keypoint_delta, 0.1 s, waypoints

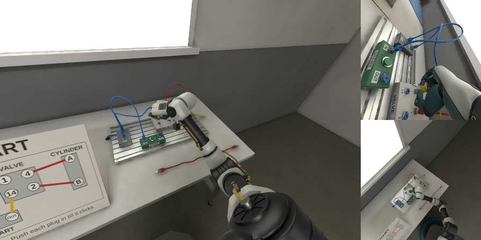R -81 469 562, -10 86 50, -99 -13 3, 3, tips 18 34 106, 20 59 108, 6 45 63, -10 43 56, -22 42 51. Base. Head -41 36. Camera 565, 5 65 76, 100 -7 0

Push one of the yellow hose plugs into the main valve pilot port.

R501508488490475535499477532t500508496i501490495m500500500r500499500l501500500 B500500500 E504500
